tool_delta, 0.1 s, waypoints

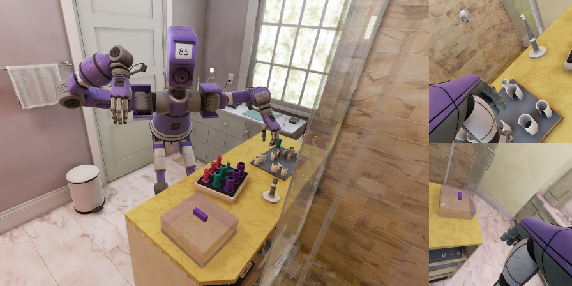R -314 332 807, 0 100 0, 17 0 -99, 96, tips 15 -12 123, 21 106 124, 4 106 125, -13 107 122. L 321 509 1028, 0 100 0, -57 0 82, 36, tips 15 -22 125, 24 -72 125, 7 -72 126, -10 -40 66. Base. Camera 621, 4 47 88, 100 -8 0

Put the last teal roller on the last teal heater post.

R501500500500500500500 L420519508500500499499t500500500i500500500m500501499r500500500 B500500500
